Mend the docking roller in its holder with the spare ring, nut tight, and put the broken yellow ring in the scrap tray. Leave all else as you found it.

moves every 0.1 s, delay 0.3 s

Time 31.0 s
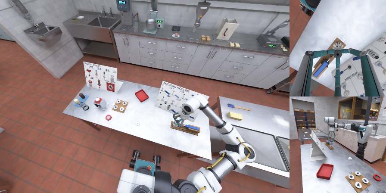C556 R573707322500600500503500600024t500481699i516509699m484509699e632656260

R499498499
hold
hold
Rt500507498i490492496m510495496
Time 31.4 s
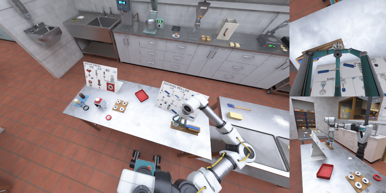C556 R573707322500600500458500591024t500481699i516509699m484509699e632656260

R498498499500504500500t500502499i497497499m503498499
R498498499500516500500t500499500i501500500m499500500
R498498499500531500500t500499500i501501500m499501500
R499499499500548499500t500499500i501502500m498501500
R499499499500560499500t500498500i502502500m498501500e502498497
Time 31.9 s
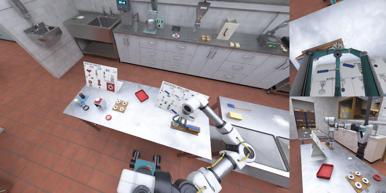C556 R573707322500600500459500591025t500481699i516509699m484510699e632656260

R499499499500567500500t500495500i504503500m496502500
R499498499500570500500t500496500m496502500
R499499499500571500500m497501500
R499499499500572500500e502498496
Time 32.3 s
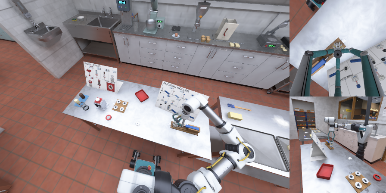C556 R573707322500600500506500600030t500479699i518511700m482511700e632656261

R498499499500572500500
R499499499500571500500
R498499499500571500500
R499499500500571500500
